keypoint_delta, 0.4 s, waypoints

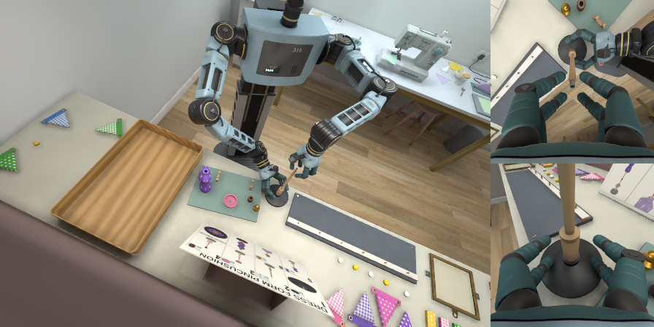R 303 895 403, 55 43 -72, -79 1 -61, 59, tips 19 -38 131, 19 37 131, -19 37 131, -19 -38 131. L 323 688 410, 0 100 0, -42 0 91, 19, tips 19 18 131, 19 -17 131, -19 -16 131, -19 16 131. Base. Camera 937, 14 85 51, 99 -16 0

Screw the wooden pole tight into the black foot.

R500505500499502501499501501t500500500i500500500m500494500r500507500 L484501509483499468519499535t500499500i500500500m500499500r500501500 B500500500
